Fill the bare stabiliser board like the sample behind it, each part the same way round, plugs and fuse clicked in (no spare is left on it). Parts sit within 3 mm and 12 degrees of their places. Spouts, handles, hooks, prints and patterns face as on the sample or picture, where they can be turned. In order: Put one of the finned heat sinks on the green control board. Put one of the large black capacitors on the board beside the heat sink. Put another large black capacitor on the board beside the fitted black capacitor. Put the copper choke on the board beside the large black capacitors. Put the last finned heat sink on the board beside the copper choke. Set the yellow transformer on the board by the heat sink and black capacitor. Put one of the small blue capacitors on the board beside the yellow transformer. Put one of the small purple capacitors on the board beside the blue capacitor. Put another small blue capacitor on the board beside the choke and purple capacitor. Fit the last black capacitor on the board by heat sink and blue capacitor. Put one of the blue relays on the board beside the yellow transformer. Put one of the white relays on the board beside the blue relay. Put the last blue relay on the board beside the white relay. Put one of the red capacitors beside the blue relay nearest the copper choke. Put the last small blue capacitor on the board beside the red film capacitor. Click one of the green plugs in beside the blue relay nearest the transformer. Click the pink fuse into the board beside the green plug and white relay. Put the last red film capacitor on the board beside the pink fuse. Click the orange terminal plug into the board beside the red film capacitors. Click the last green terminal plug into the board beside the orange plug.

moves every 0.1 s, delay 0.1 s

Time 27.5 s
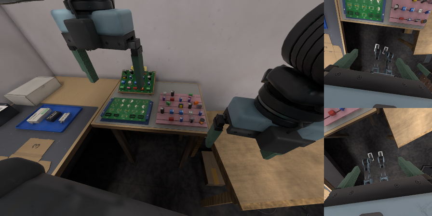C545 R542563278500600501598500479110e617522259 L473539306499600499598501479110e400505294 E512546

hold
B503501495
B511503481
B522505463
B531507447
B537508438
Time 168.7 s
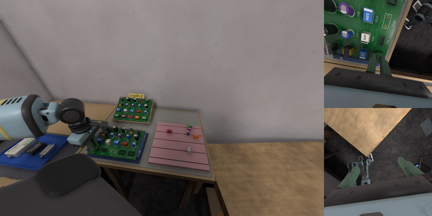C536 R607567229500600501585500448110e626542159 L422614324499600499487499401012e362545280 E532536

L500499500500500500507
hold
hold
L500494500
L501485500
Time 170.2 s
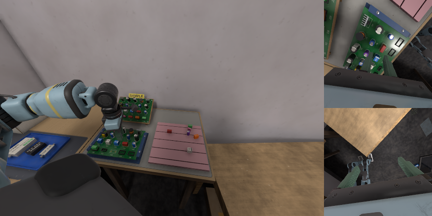C536 R607567229500600501585500448110e626542159 L454604333500600499519499402030e379551308 E532536

L549501513500486500500
L549500513501486500500
L549500513500486500500
L549500513500486499500
L549500513500486499500
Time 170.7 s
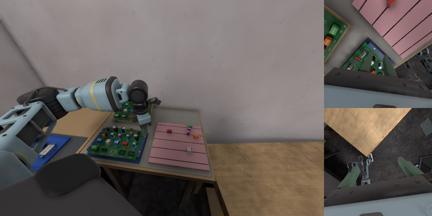C536 R607568229500600501585500448110e626542159 L480604340499600499544499410030e403553326 E532536

L548500513501486500500e546501515
L548500513501486500500e547499512
L548500513500486500500e548499509
L549501513500486500500e549500506
L549500513500486499500
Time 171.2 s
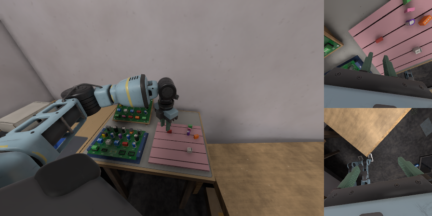C536 R607568229500600501585500448110e626542159 L506604348499600499566500425030e429554333 E532536

L548500513501486499500
L547501513501486500500
L545506512500487500500
L540514511500489500500
L530519508500492500500
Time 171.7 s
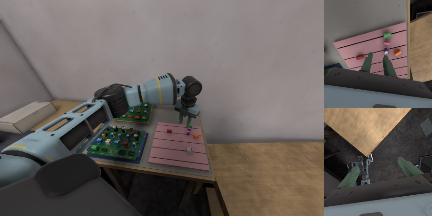C536 R607567229500600501585500448110e626542159 L531605355499600499582500443030e456554332 E532536

L517518505501495500500
L507513503
hold
L500502501500500499500
hold
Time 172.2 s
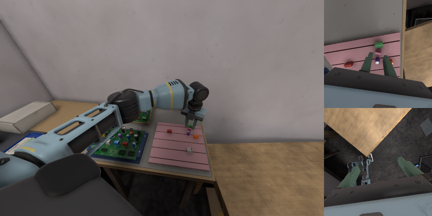C536 R607567229500600501585500448110e626542159 L538611356499600500586501449030e467557329 E532536

L500500500
L500500500
L501501501
L501503502500499500500
L501506501
L500508501
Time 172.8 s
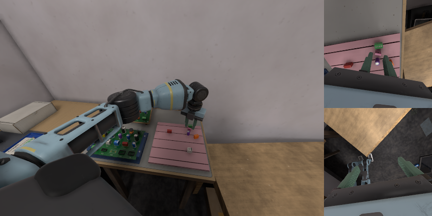C536 R607567229500600501585500448110e626542159 L539612357500600500586500449030e467558329 E532536

L500509501
L500509500
L500508500
L500506500
L500503500
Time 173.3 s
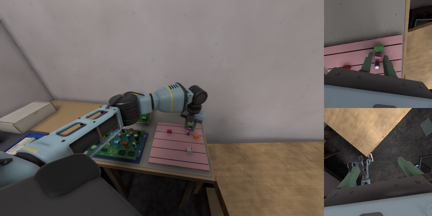C536 R607567229500600501585500448110e626542159 L539616357500600500586500450030e467560329 E532536

L500501500
L500500500501499500479
Le499496501
L500500500500500500500
L500500500
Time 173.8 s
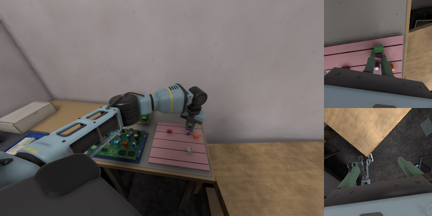C536 R607567228500600501585500448110e626542159 L539617357500600500587500450018e467559329 E532536

hold
hold
L499489500
L497477499
L490467497500499500500
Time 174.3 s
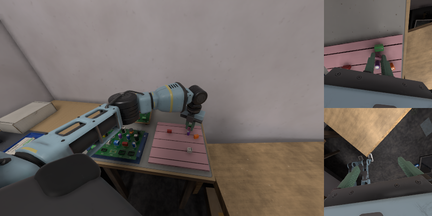C536 R607567228500600501585500448110e626542159 L538614357500600500587500450018e467559329 E532536

L480466494500498500500
L467476490500496500500
L458489487499495500500e451496509
L453498485499495500500e449498507
L452500485499495500500
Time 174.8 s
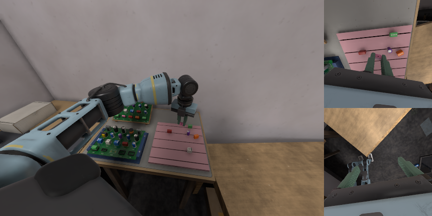C536 R607567229500600501585500448110e626542159 L523603352500600500590500456018e451554333 E532536

L451501484499495500500
L451500484499495500500
L451500484500495501500
L451500485500495501500
L452501485499495500500
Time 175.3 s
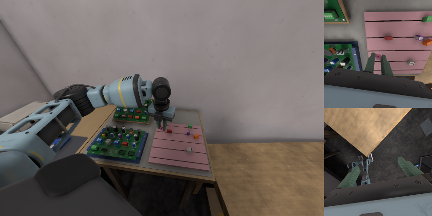C536 R607567228500600501585500448110e626542159 L497602343500600501593500464018e423554332 E532536

L452501484499495500500
L451500484499495500500
L451500485499495501500e453493477
L451500485500495501500e453491473
L451500484500495500500
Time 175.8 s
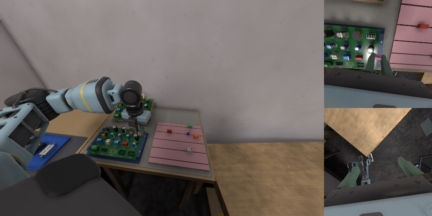C536 R607567228500600501585500448110e626542159 L471603335500600499596499473018e398553323 E532536

L451500484500495500500
L451500485500495500500
L452500485499495501500
L453500485499495501500
L459500487500496500500
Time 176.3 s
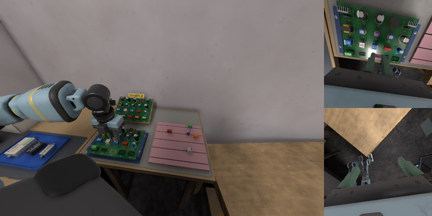C536 R607567228500600501585500448110e626542159 L445603326501600499598499482018e374549302 E532536

L467502490500496500500
L480510494
L492517498
L498518500
L499515500
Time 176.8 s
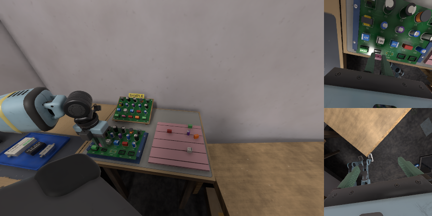C536 R607567228500600501585500448110e626542159 L433607322501600499599499486018e365546287 E532536

L500509500
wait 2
L500500500
hold
L500502500
L499503500
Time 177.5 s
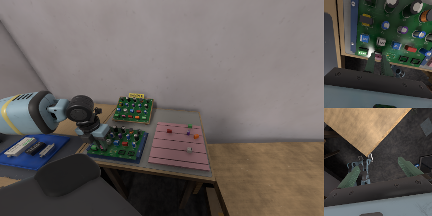C536 R607567228500600501585500448110e626542159 L433611322501600499599499486018e365546288 E532536

L499504500
L499504500
L500505500
L500505500
L500505500
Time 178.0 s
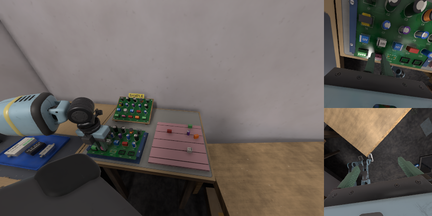C536 R607567228500600501585500448110e626542159 L433613322501600499599499487018e365546288 E532536

L500506500
L500508500
L500509500
hold
hold
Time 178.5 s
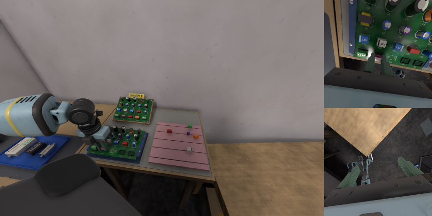C536 R607567229500600501585500448110e626542159 L433614322501600499599499487018e365546288 E532536

hold
hold
L500502500
L500499500
hold
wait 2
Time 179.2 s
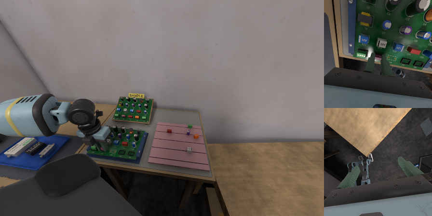C536 R607567228500600501585500448110e626542159 L433614322501600499599499487018e365546288 E532536

L500499500500500500510
L500499500500500500507
hold
hold
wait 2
L500490500
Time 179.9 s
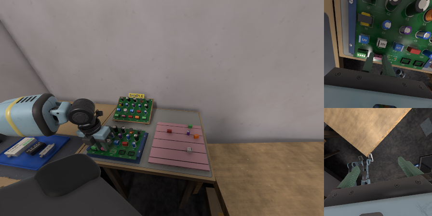C536 R607567228500600501585500448110e626542159 L433614322501600499599499487025e365546288 E532536

L501480500
L505475502500497500500
L512477505500493500500
L526486511500485500500
L539496516500478500500
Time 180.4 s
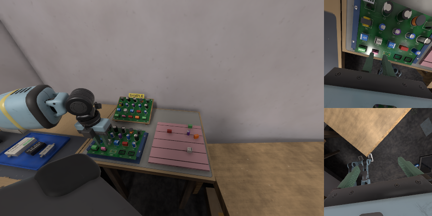C536 R607567228500600501585500448110e626542159 L436604324501600499600499494025e366546290 E532536

L548501519500473500500
L551501520500471500500e540509548
L553500520500470499500
L552499520501469499500
L552501520500469500500
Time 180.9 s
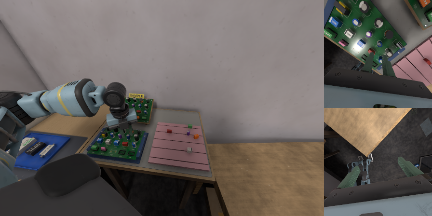C536 R607567229500600501585500448110e626542159 L462604334501600499590500544025e385551314 E532536

L552501521500469500500
L552500520500470500500
L552500520500470499500
L552500520501469499500e551501517
L550503520501470500500e550500513
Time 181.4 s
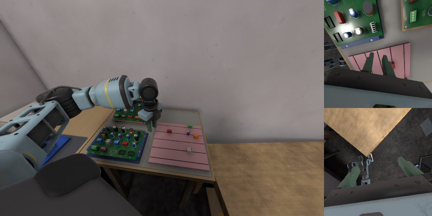C536 R607567228500600501585500448110e626542159 L490604345500600499552501585025e412555329 E532536

L545509518500473500500
L538516515500477500500
L524518511501485500500
L512515506501492499500
L504509503
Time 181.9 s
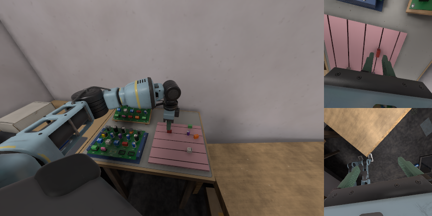C536 R607567228500600501585500448110e626542159 L509610353499600500515500599025e435557334 E532536

hold
hold
hold
L500504499
L500508498
L500511499
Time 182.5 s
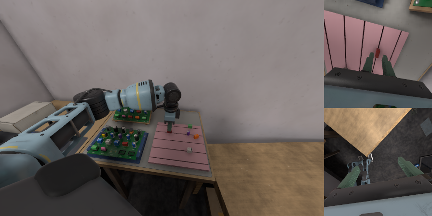C536 R607567229500600501585500448110e626542159 L510612354500600500514500599025e436559334 E532536

L500512500
L500511500
L500508500
L500505500
hold
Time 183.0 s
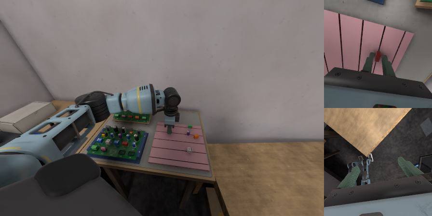C536 R607567229500600501585500448110e626542159 L510617353500600500514500599025e436561333 E532536

hold
L500500500500500501475
hold
L500500500500500500500
hold
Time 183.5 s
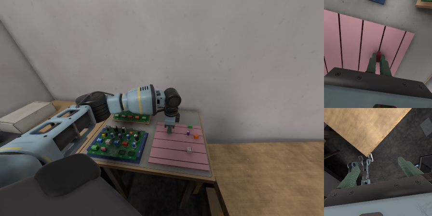C536 R607567229500600501585500448110e626542159 L510618353499600500514500599011e436562333 E532536

hold
hold
L500490500
L499478499
L495467498e494482502
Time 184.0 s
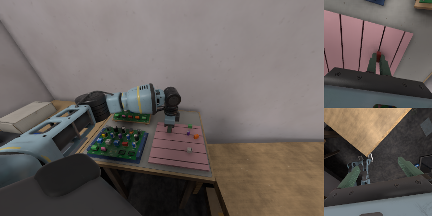C536 R607567228500600501585500448110e626542159 L510615353500600500514500599011e436561333 E532536

L489464495
L478472489
L467484484
L459494481499500500500
L456498479
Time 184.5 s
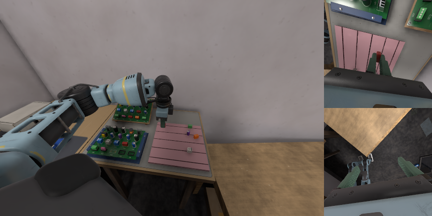C536 R607567228500600501585500448110e626542159 L499602348500600501514499599011e426554333 E532536

L454500478
L454500478e454495483
L454500478
L455500478
L454500478
